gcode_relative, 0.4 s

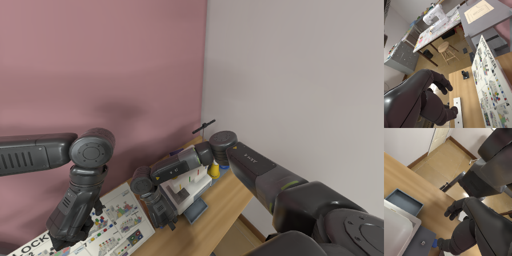R 276 7 158, 16 0 -99, -93 -35 -15, 48, tips 14 15 125, 23 79 126, 6 79 125, -10 40 66, -21 39 59. L 254 191 382, 0 0 -100, 66 -75 0, 35, tips 16 -22 124, 24 -71 126, 6 -72 125, -10 -40 66, -22 -40 59. Base. Camera 72 -27 780, 72 -26 -64, -33 -94 0

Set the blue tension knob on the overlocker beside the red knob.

T1 G91 G1 X8.9 Y38.7 Z-73.0 A-1.4 B-1.3 C13.9 S48.7
T2 G91 G1 X-0.1 Y0.7 Z-0.1 A0.0 B0.0 C0.0 S34.4
